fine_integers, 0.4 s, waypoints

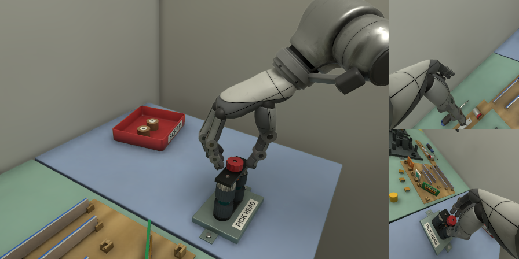R 508 -264 958, 0 0 -100, 77 63 0, 35, tips 14 26 134, 24 76 135, 6 76 135, -11 77 131. L 649 183 1101, 0 0 -100, -100 0 0, 104, tips 9 10 133, 25 -112 135, 6 -113 135, -11 -113 131. Base. Camera 302 77 1220, 58 -67 -48, -74 -67 5
50787,-26447,95826,-13431,-28371,-40,3453,1442,2550,13444,2450,7626,13510,643,7621,13545,-1127,7653,13134,64863,18324,110079,22213,-22198,-35,10370,877,993,13309,2489,-11246,13485,650,-11258,13531,-1135,-11329,13127,0,0,0

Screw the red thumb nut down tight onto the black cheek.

50881,-26614,95731,-13431,-28367,-28,627,1632,3509,13449,2456,7039,13524,643,6527,13553,-1126,6566,13141,64859,18321,110076,22213,-22196,-43,10370,877,993,13309,2491,-11246,13485,652,-11258,13531,-1135,-11328,13127,-4,-11,-5
